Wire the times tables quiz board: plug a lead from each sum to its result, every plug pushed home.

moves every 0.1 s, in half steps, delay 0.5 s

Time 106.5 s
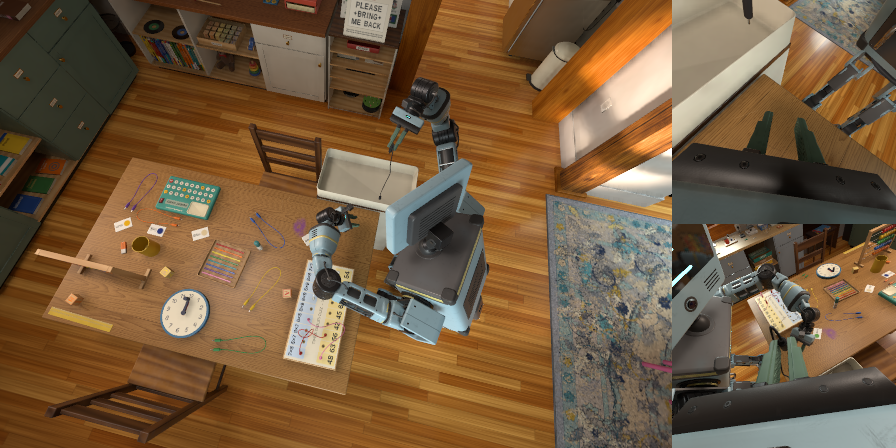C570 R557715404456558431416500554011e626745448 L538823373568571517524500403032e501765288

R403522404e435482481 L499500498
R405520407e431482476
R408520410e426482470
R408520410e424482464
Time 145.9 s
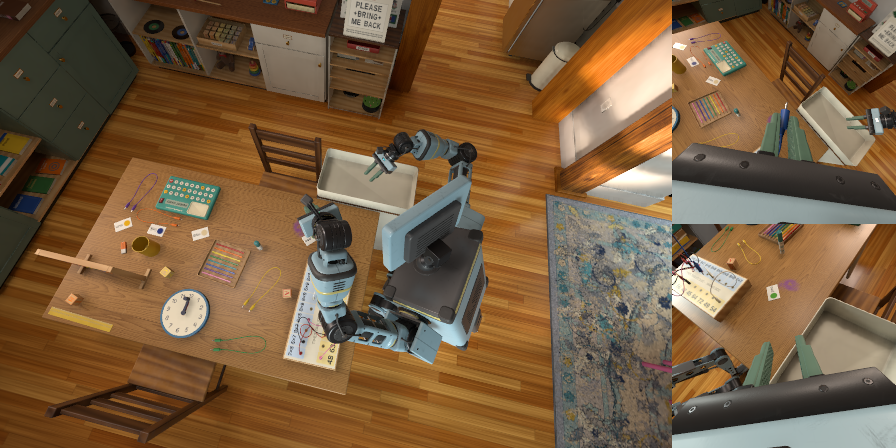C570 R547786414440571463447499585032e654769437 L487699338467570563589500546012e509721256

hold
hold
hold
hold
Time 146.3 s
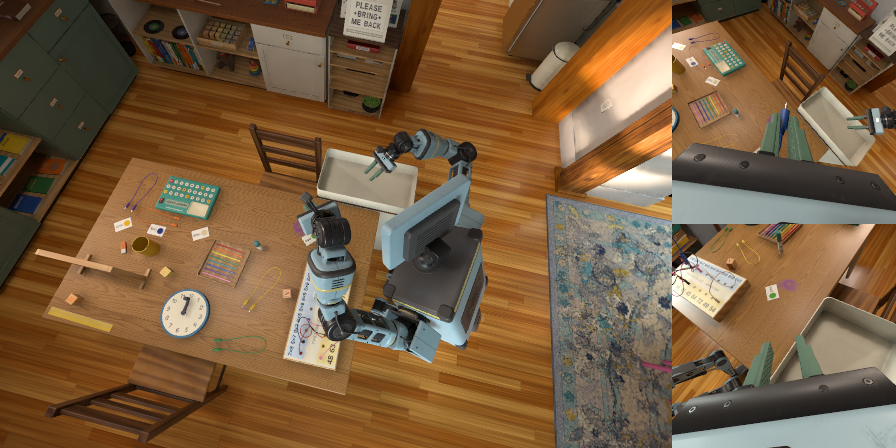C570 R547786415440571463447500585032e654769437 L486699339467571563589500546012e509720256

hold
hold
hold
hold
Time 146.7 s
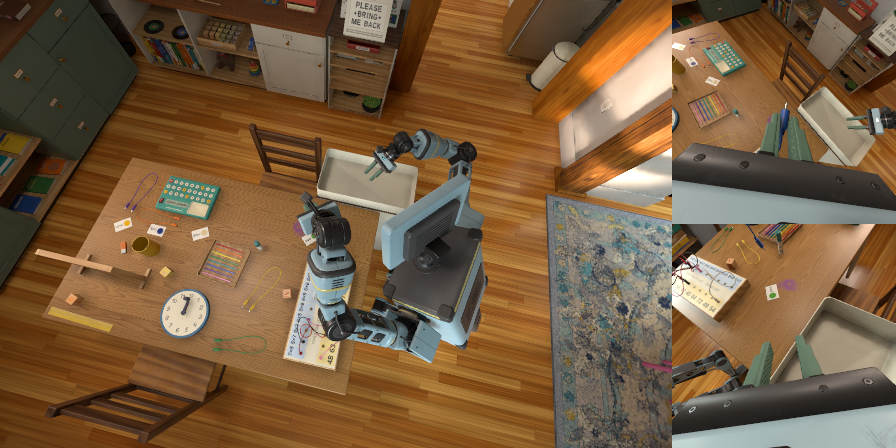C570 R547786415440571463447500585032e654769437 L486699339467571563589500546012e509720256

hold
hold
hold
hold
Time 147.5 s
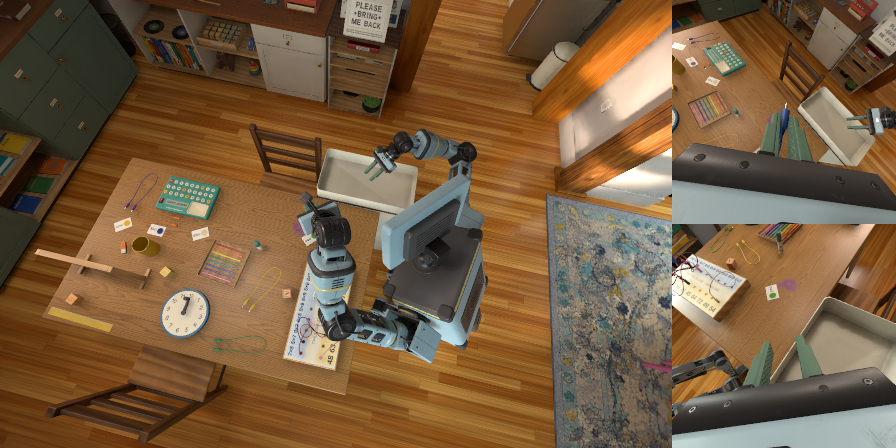C570 R547786415440571463447500585032e654769437 L486699339467571563589500546012e509720256

L526516538
L554534578
L566542601
L564540603
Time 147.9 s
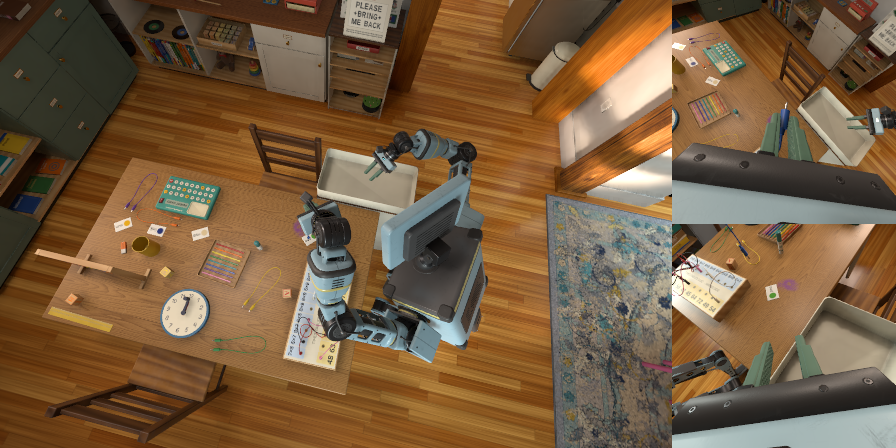C570 R547786415440571463447500585032e654769437 L486699339467571563589500546012e509720256

L562540600e526500566
L559542599e532500567
L562540600e537502573
L563540604e545506577
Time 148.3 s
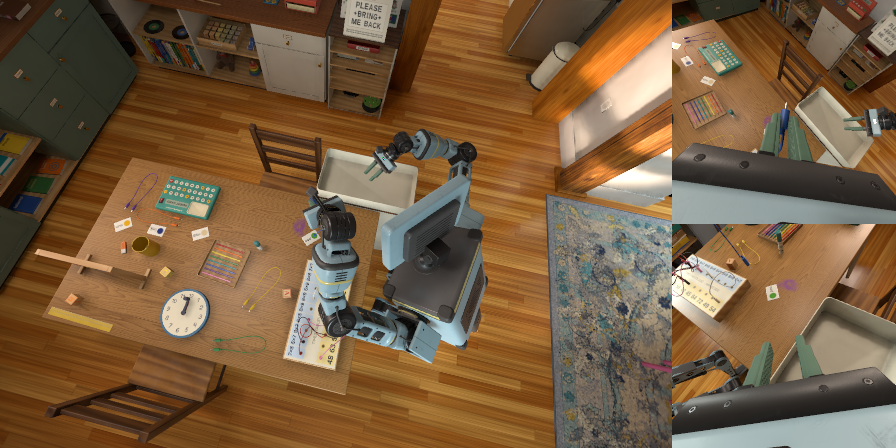C570 R547786415440571463447500585032e654769437 L492703347467571563589500546012e510721261

L561540602e552506579
L559538597e558510577
L539526563e541508552
L515510524e517502520
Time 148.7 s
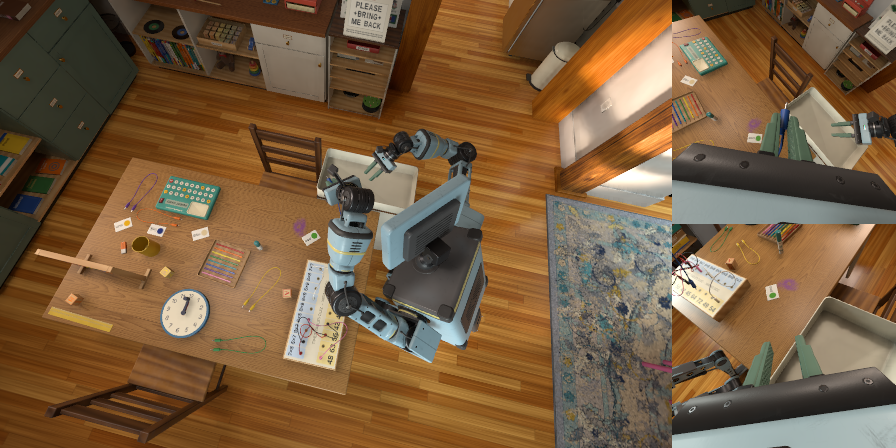C570 R547786415440571463447500585032e654769437 L505712369467571562589501546012e515722276

L500498500502500499500
L497498497
hold
hold
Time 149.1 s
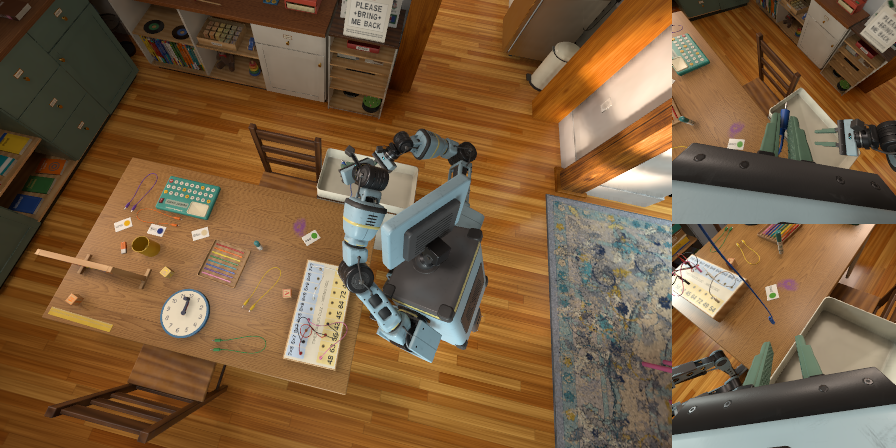C570 R547786415440571463447500585032e654769437 L518720391467571562589500546012e526723293

hold
hold
hold
hold
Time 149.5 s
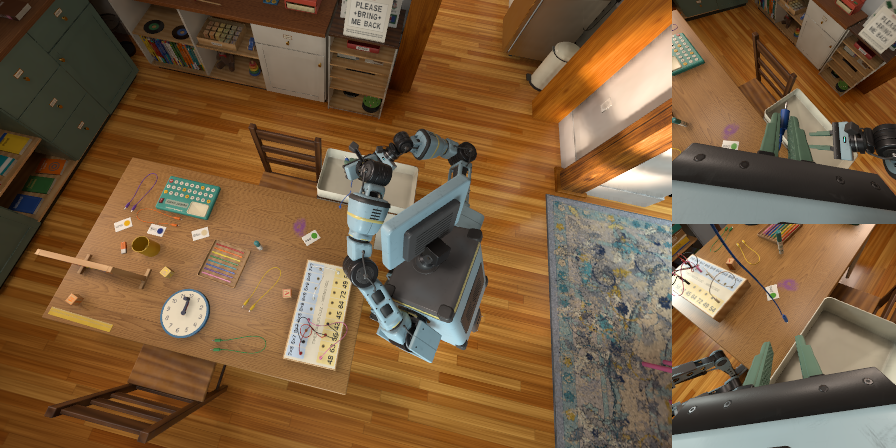C570 R547786415440571463447500585032e654769437 L519722394467571563589500546012e528724295

hold
hold
hold
hold
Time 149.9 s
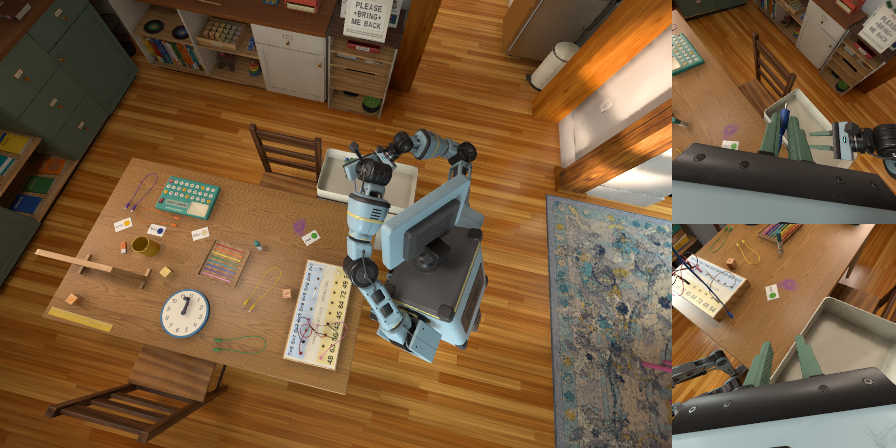C570 R547786415440571463447500585032e654769437 L519722394467571563589500546012e528724295

hold
hold
hold
hold
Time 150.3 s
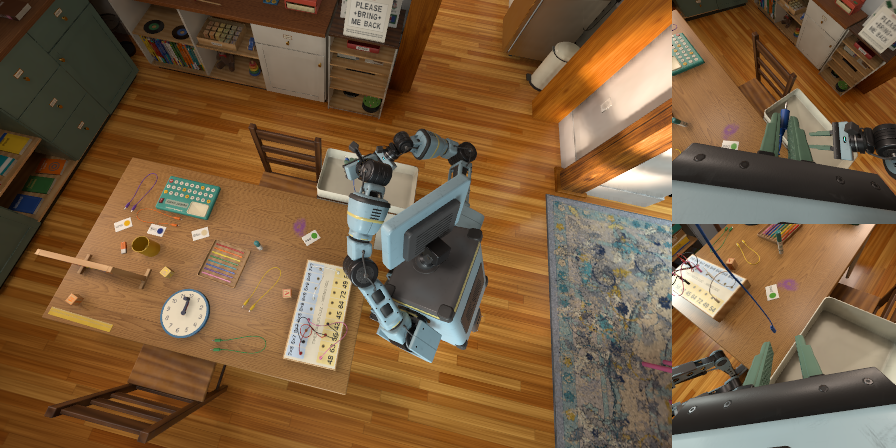C570 R547786415440571463447500585032e654769437 L520722394467571563589500546012e528724295

hold
hold
hold
hold
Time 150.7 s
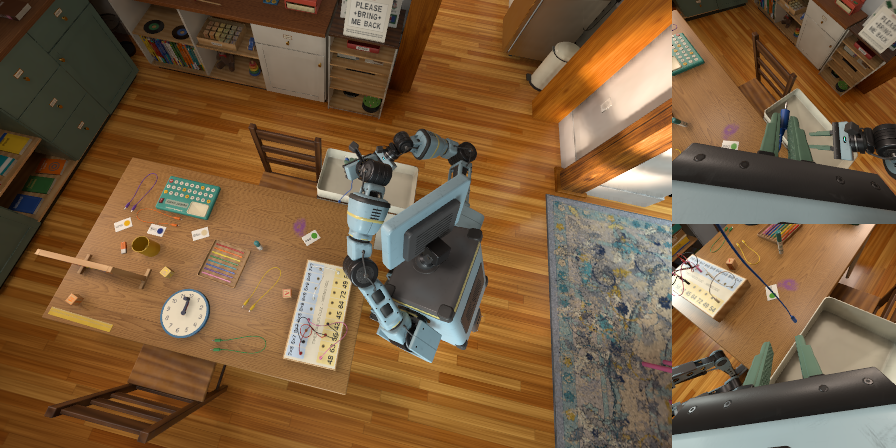C570 R547786415440571463447500585032e654769437 L519722394467571563589500546012e528724295

hold
hold
hold
hold
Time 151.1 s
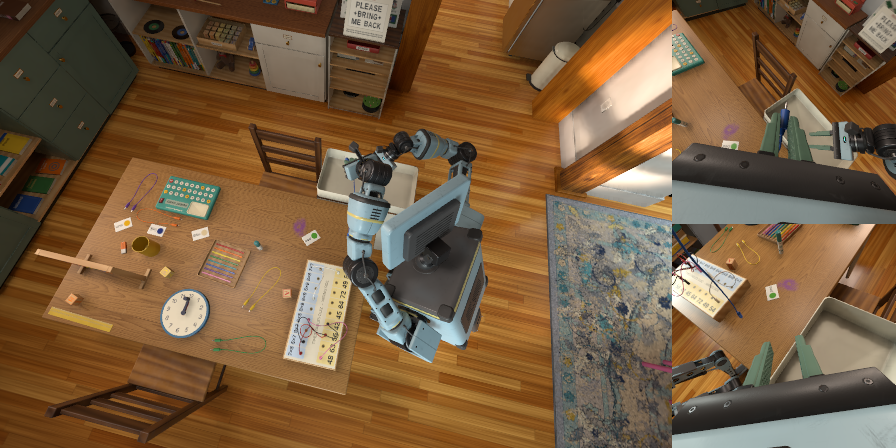C570 R547786415440571463447500585032e654769437 L519722394467571563589500546012e528724295

hold
hold
hold
hold
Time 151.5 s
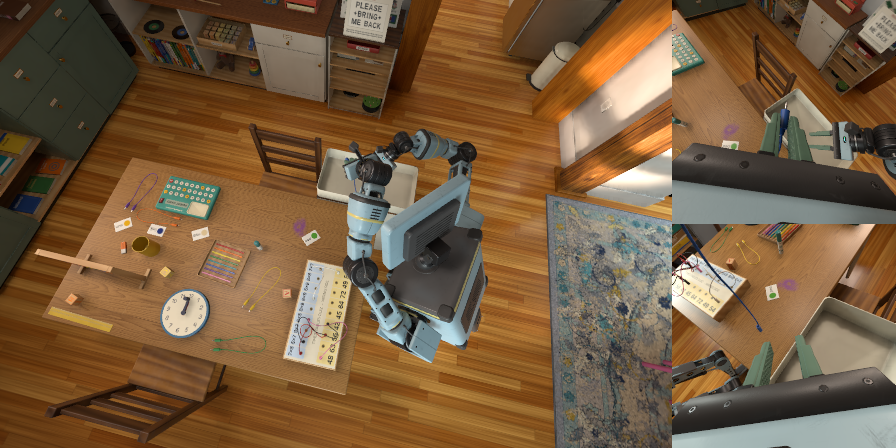C570 R547786415440571463447500585032e654769437 L519722394467571563589500546012e528724295

hold
hold
hold
hold
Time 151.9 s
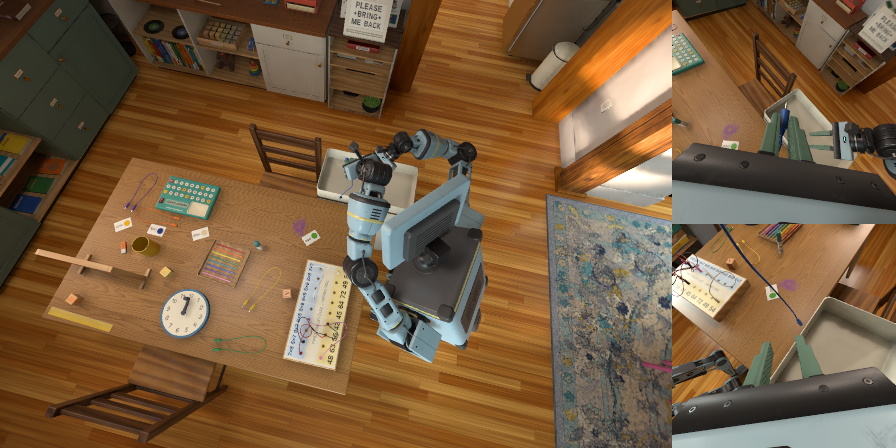C570 R547786415440571463447500585032e654769437 L519722394467571563589500546012e528724295

hold
hold
hold
hold
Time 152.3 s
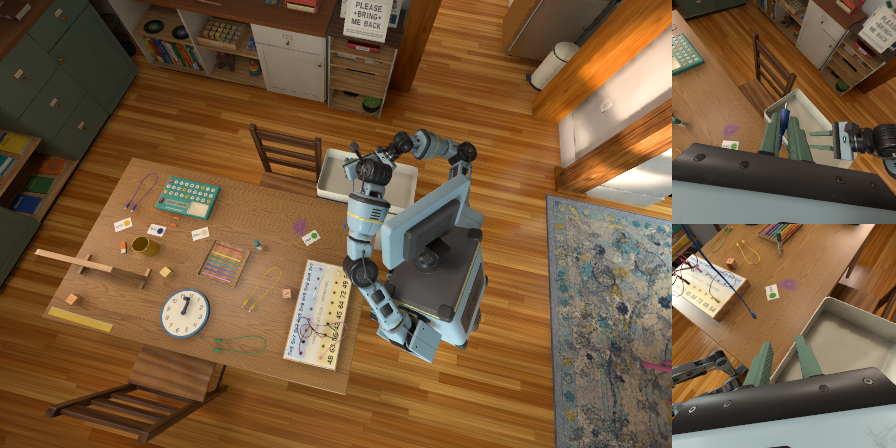C570 R547786415440571463447500585032e654769437 L519722394467571563589500546012e528724295

hold
hold
hold
hold
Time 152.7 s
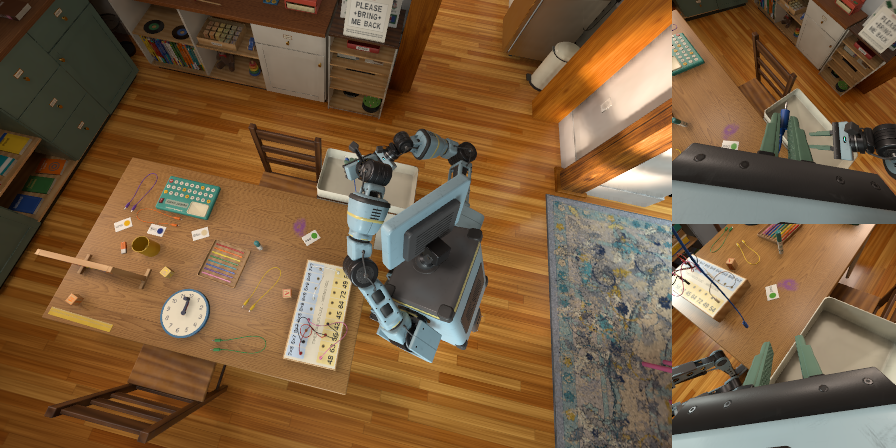C570 R547786415440571463447500585032e654769437 L519722394467571563589500546012e528724295

hold
hold
hold
hold
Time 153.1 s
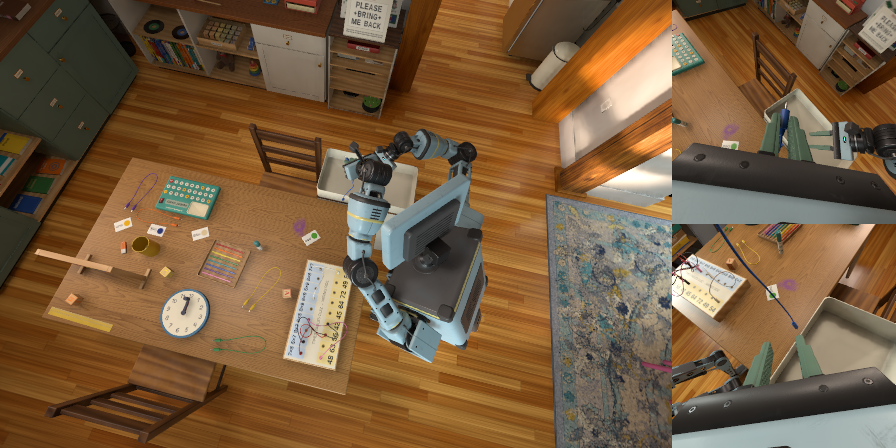C570 R547786415440571463447500585032e654769437 L519722394467571563589500546012e528724295

hold
hold
hold
hold
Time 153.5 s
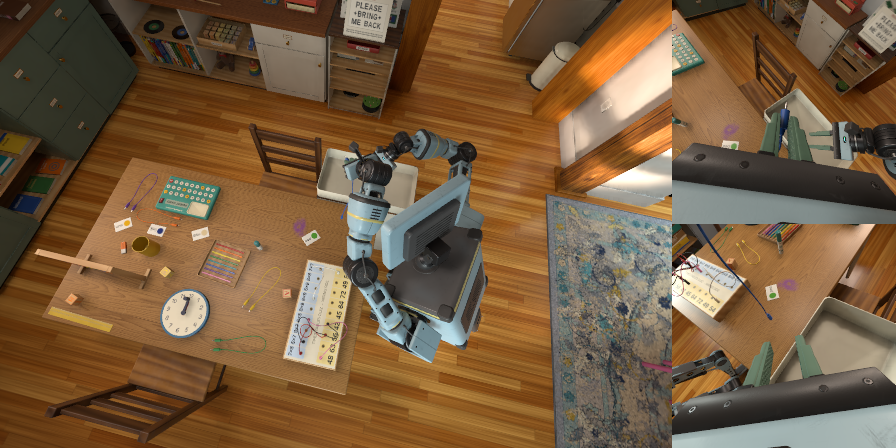C570 R547786415440571463447500585032e654769437 L519722394467571563589500546012e528724295

hold
hold
hold
hold
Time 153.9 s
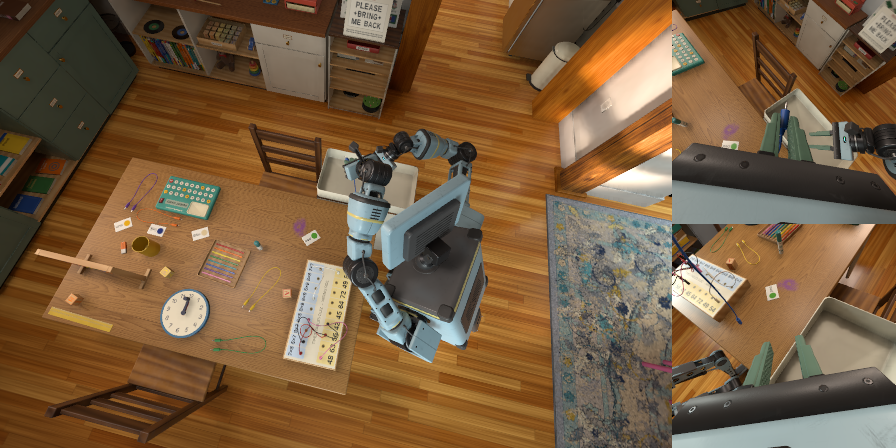C570 R547786415440571463447500585032e654769437 L519722394467571563589500546012e528724295

hold
hold
hold
hold
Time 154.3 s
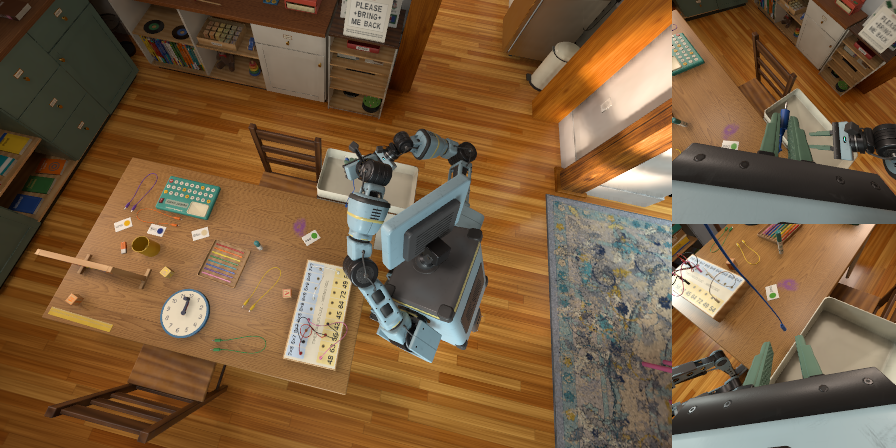C570 R547786415440571463447500585032e654769437 L519722394467571563589500546012e528724295

hold
hold
hold
hold
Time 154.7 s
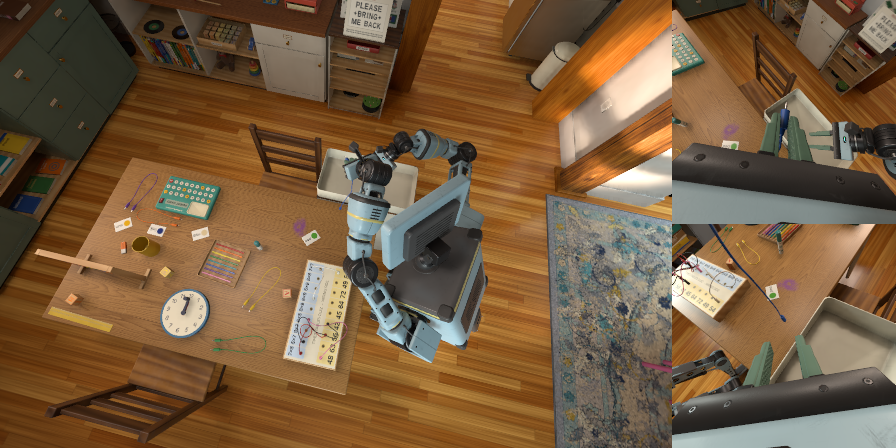C570 R547786415440571463447500585032e654769437 L519722394467571563589500546012e528724295

hold
hold
hold
hold
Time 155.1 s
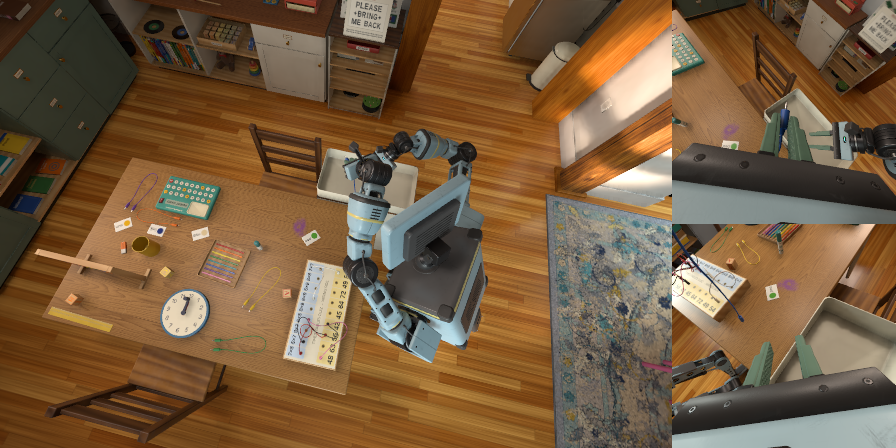C570 R547786415440571463447500585032e654769437 L519722394467571563589500546012e528724295

hold
hold
hold
hold
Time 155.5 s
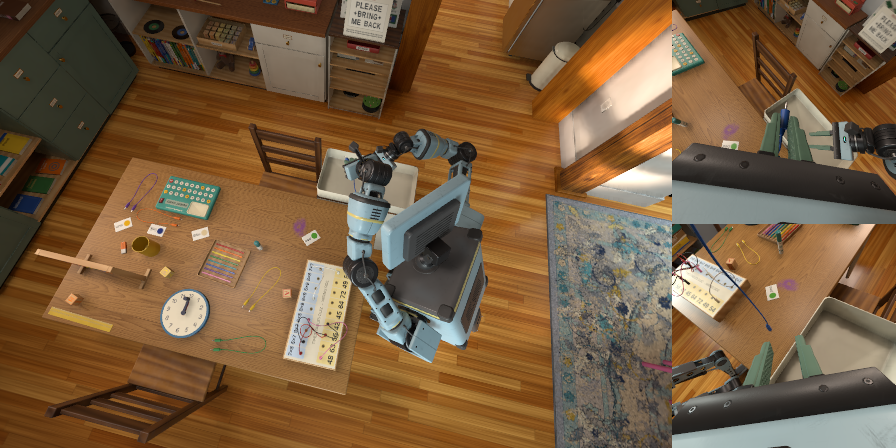C570 R547786415440571463447500585032e654769437 L519722394467571563589500546012e528724295

hold
L499526483491488495500
L498552466483478488500
L499572452475466482500
